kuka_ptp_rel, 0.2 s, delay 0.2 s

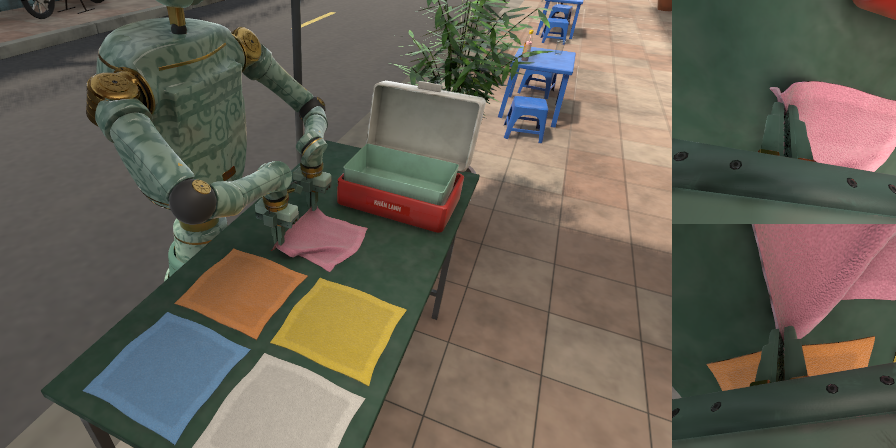R joints 71 22 -104 108 -146 90 -25, 340 -51 53, 0 2 -100, 100 1 0, 4. L joints 38 37 -65 116 84 -117 16, 342 149 52, 0 0 -100, 100 0 0, 3. Torso joints 373. Base. Camera 912 -913 854, -34 74 -59, 90 43 2

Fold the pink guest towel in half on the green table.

R: PTP_REL {A1 -1.35, A2 -0.05, A3 -0.75, A4 0.61, A5 -1.78, A6 -0.12, A7 1.32}
R: GRIP(1.1)
L: PTP_REL {A1 -1.51, A2 0.36, A3 -0.61, A4 0.49, A5 -2.15, A6 1.20, A7 -0.15}
L: GRIP(1.0)
